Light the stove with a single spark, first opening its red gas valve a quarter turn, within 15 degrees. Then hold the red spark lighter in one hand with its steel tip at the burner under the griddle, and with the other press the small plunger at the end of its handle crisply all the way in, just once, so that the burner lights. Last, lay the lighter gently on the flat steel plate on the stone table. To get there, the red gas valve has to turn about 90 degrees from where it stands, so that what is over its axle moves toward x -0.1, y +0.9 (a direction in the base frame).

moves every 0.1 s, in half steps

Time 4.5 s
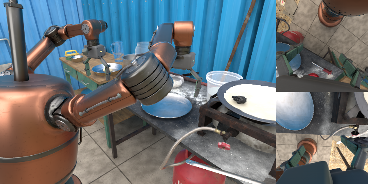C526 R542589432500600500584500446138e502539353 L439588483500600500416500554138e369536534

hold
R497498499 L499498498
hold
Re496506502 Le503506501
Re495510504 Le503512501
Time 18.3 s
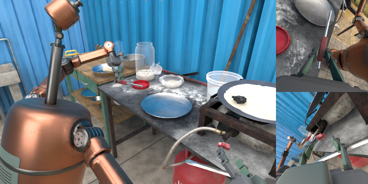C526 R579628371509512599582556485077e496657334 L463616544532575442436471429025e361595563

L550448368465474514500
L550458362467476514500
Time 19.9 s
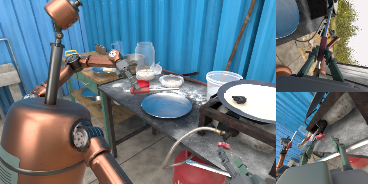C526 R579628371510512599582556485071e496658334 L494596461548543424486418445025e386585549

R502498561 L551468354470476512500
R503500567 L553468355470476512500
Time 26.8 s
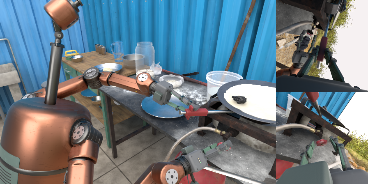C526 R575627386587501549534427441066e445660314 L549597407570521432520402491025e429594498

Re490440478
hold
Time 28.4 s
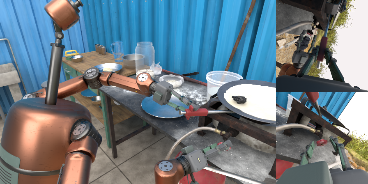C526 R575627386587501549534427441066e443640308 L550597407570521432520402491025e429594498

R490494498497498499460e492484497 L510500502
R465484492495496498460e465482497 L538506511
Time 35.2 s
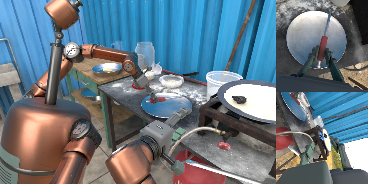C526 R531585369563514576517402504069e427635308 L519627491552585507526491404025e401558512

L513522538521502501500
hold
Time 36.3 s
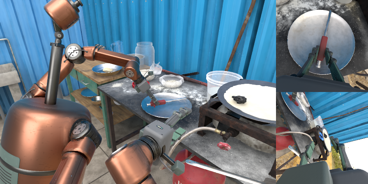C526 R531585369563514576517402504069e427635308 L520635495552585514526500403025e404560510

L496528497
L497518499
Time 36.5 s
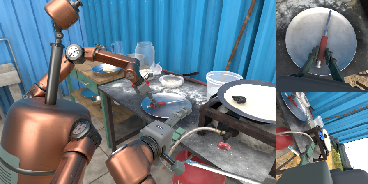C526 R531585369563514576517402504069e427635308 L520638494552585514526500403025e405560510

L497510499
L499504498
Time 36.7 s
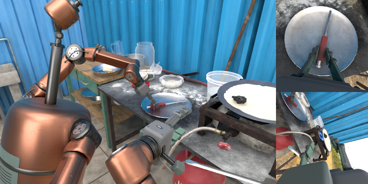C526 R531585369563514576517402504069e427635308 L520639494552584514526500403025e405561510

hold
hold
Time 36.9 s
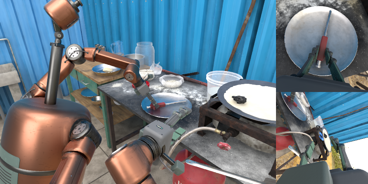C526 R531585369563514576517402504069e427635308 L520639494552584514526500403025e405560510

L500502500499500503524
hold
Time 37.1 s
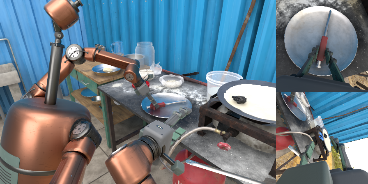C526 R531585369563514576517402504069e427635308 L520639494551585514526500403029e405561510

hold
L500500500500500500500
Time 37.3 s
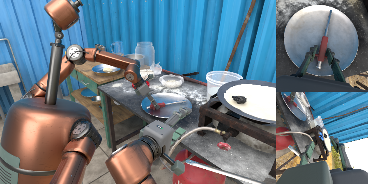C526 R531585369563514576517402504069e427635308 L520639494551585513526500403045e405561510

hold
hold
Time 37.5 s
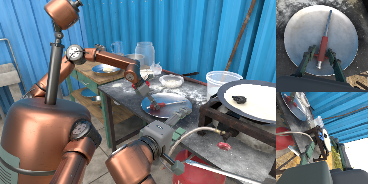C526 R531585369563514576517402504069e427635308 L520639494551585514526500403050e405561510

L497496499
L496488500
L490474498
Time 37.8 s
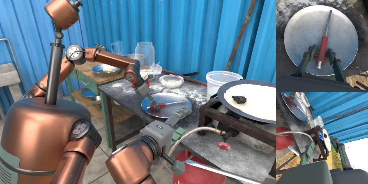C526 R531585369563514576517402504069e427635308 L520639494551585514526500403050e405561510

L485454496e482484504
L474430492500500500533e475484516
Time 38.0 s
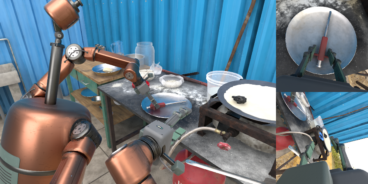C526 R531585369563514576517402504069e427635308 L519637494551585514526500403050e404560510

L462408489e463486535
L450392488e457484540
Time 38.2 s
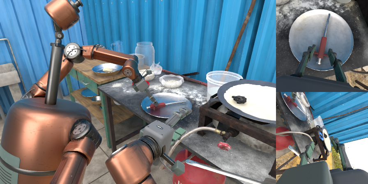C526 R532585369563514576517402504069e427635308 L517631493551585514526500403057e402558512

L443384487e456484538
L446392488e461484530
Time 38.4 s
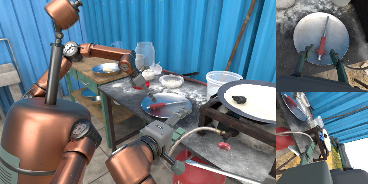C526 R531585369563514576517402504069e427635308 L513622492551585514526500403073e398557515

L456414492e471492527
L471442494e483500521
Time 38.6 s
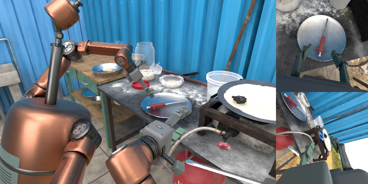C526 R531585369563514576517402504069e427635308 L509615491551585514526500403083e395556517

L483468497
hold
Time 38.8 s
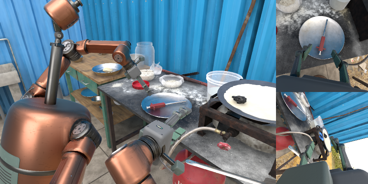C526 R531585369563514576517402504069e427635308 L507612491551585514526500403083e394556519

hold
hold
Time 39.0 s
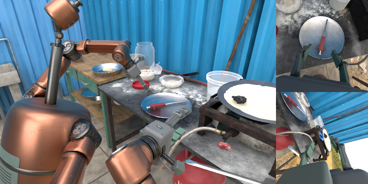C526 R531585369563514576517402504069e427635308 L507611491551585514526500403083e394556519

R499498498
hold
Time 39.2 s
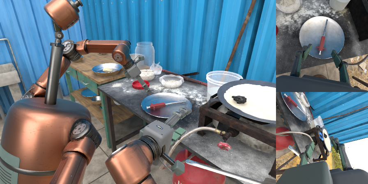C526 R531585369563514576517402504069e427635308 L507611491551585514526500403083e394556519

hold
hold
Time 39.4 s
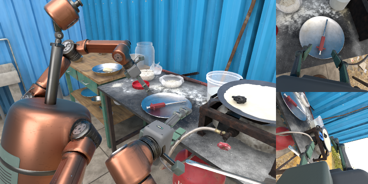C526 R531585369563514576517402504069e427635308 L507611491551585514526500403083e394556519

hold
hold
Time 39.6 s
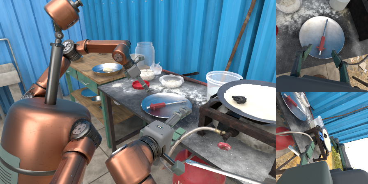C526 R532585369563514576517402504069e427635308 L507611491551585514526500403083e394556519

hold
hold
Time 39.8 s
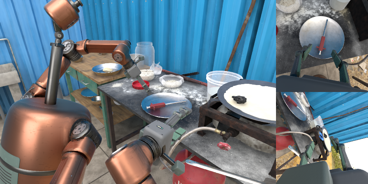C526 R532585369563514576517402504069e427635308 L507611491551585514526500403083e394556519

done
